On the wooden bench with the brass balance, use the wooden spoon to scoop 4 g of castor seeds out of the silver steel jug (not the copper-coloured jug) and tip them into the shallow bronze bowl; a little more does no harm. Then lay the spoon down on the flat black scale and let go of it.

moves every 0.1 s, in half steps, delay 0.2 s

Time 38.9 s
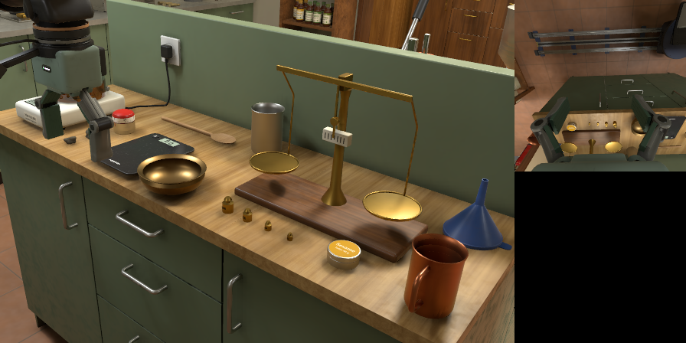C526 R443569407500600500423500564096e424518421

hold
B500497500
B500489500
B500477500
B500465500
B500454500
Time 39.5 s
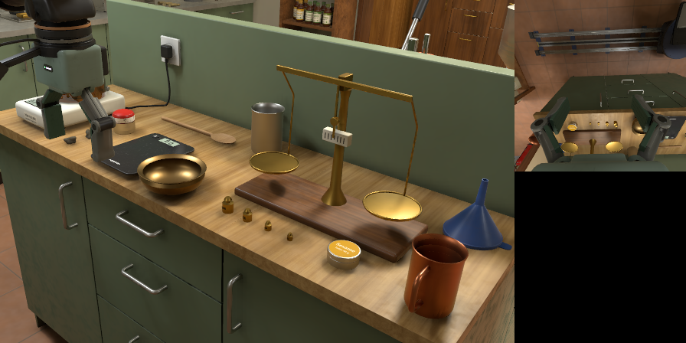C526 R446568405500600500423500564096e427518419

B500446501
B500439501
B500434501
B500431500
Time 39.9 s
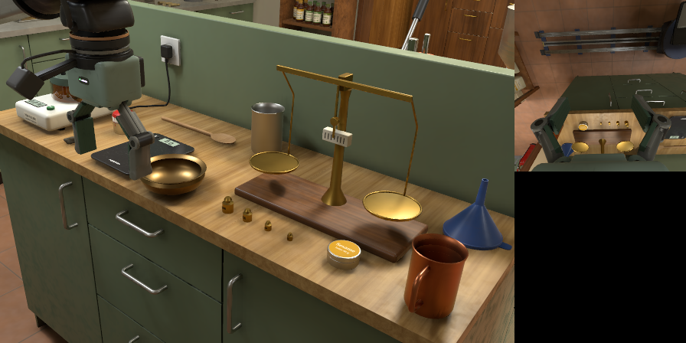C526 R463569391500600500423500564096e443518406

B499430500
B499431500
B500434501
B500439501
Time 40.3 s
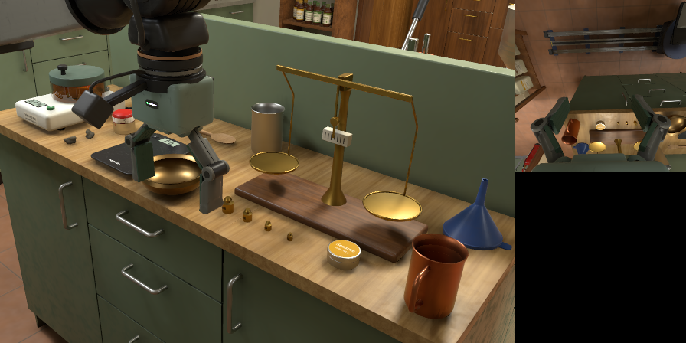C526 R485569373500600500423500564096e465518387

B500446500
B500455500
B500466500
B500477500
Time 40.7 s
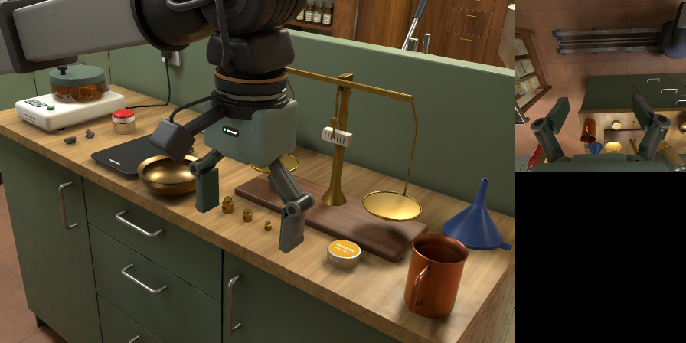C526 R503569358500600500423500564096e483518373

B500489500
hold
hold
hold
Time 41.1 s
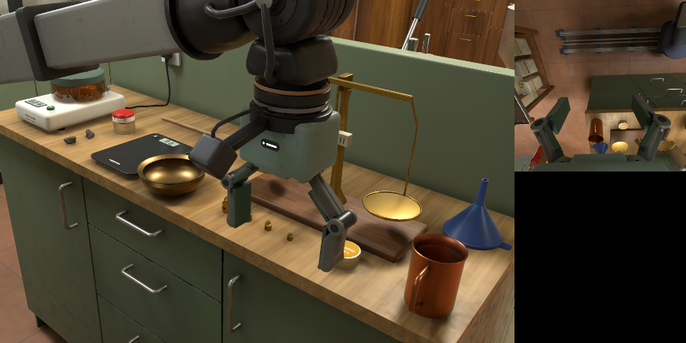C526 R508569355500600500423500564096e488518369

hold
hold
hold
R496504524498496500460
R490510549498492500460
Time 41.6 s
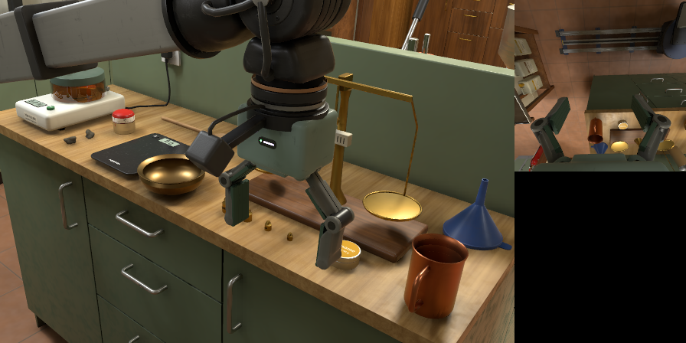C526 R508569355500600500423500564096e488518369

R484516589496486499460
R478520614496482499500
R475524634494478499460
R473526646494476499474
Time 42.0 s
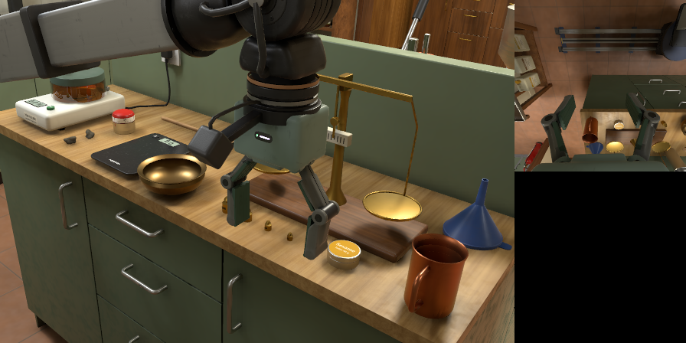C526 R506571365500600498419501559057e486520379

R471526649494476499500
R470528651494476501500
R472528654494476501500
R472528654494476499500
